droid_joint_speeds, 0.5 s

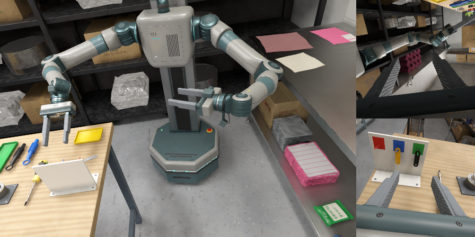R joints 69 61 -69 106 -140 42 47, 790 -340 130, 87 21 -44, 23 -97 0, 70. L joints 66 43 -58 79 -26 81 -78, 606 129 210, -33 -94 -6, 94 -33 0, 70. Torso joints 636. Base. Camera 1381 311 736, -76 -18 -63, -14 98 -12

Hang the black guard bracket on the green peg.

done
